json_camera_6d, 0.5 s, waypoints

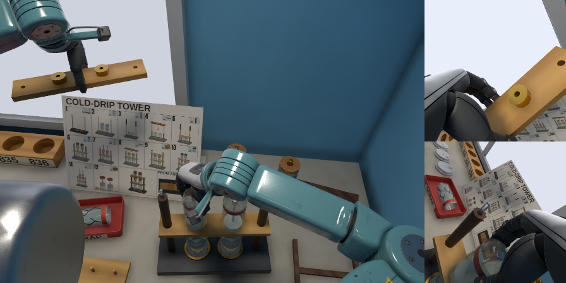R -40 130 746, -2 67 74, -59 -60 54, 46, tips 15 14 124, 24 75 125, 6 75 125. L -278 -137 710, -1 68 73, 31 70 -65, 53, tips 15 -13 124, 24 -81 125, 6 -81 125. Base. Camera 894, 1 -68 -73
{"right": {"position": [-0.040, 0.130, 0.746], "rotation": [-0.807, 0.428, -0.407, -0.591, -0.602, 0.538], "gripper": 0.046, "thumb": [0.015, 0.014, 0.124], "index": [0.024, 0.075, 0.125], "middle": [0.006, 0.075, 0.125]}, "left": {"position": [-0.278, -0.137, 0.710], "rotation": [0.950, -0.225, 0.219, 0.313, 0.695, -0.647], "gripper": 0.053, "thumb": [0.015, -0.013, 0.124], "index": [0.024, -0.081, 0.125], "middle": [0.006, -0.081, 0.125]}, "base": [0.000, 0.000, 0.000]}

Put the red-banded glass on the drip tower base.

{"right": {"position": [-0.040, 0.142, 0.758], "rotation": [-0.808, 0.428, -0.404, -0.589, -0.597, 0.545], "gripper": 0.032, "thumb": [0.015, 0.024, 0.123], "index": [0.024, 0.070, 0.125], "middle": [0.006, 0.071, 0.124]}, "left": {"position": [-0.278, -0.137, 0.709], "rotation": [0.950, -0.225, 0.218, 0.313, 0.695, -0.647], "gripper": 0.038, "thumb": [0.016, -0.031, 0.121], "index": [0.023, -0.073, 0.124], "middle": [0.006, -0.070, 0.123]}, "base": [0.000, 0.000, 0.000]}
